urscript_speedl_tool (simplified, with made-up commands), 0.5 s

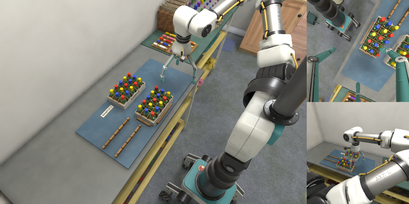R 119 652 655, 0 100 0, -83 0 55, 162, tips 0 -87 200, 76 44 200, -76 44 200. Base. Camera 1666, 0 80 60, 100 0 0

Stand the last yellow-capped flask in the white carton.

halt
